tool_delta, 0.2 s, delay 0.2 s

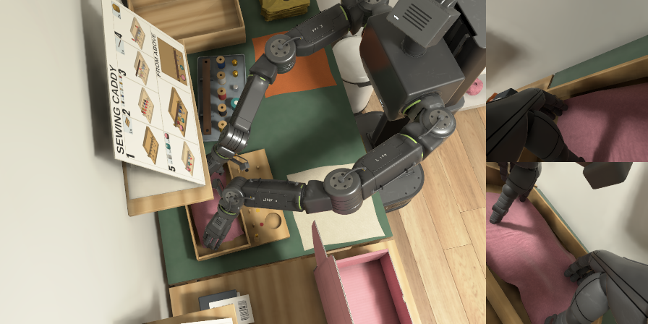R -166 1437 496, -3 100 -2, -86 -4 -50, 60, tips 13 3 105, 17 75 106, 3 75 105, -11 76 102, -23 77 91. L -145 1438 324, -2 100 -2, 63 3 78, 80, tips 12 8 104, 18 -85 105, 3 -85 105, -10 -85 102, -23 -83 88. Base. Camera 1458, -4 93 36, 100 4 0

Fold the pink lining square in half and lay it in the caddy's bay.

R500500502500500500500t500500499i500500500m500500500r500500500l500500500 L499501502500500500501t501503499i500497500m500497500r500497500l499497498 B500500500
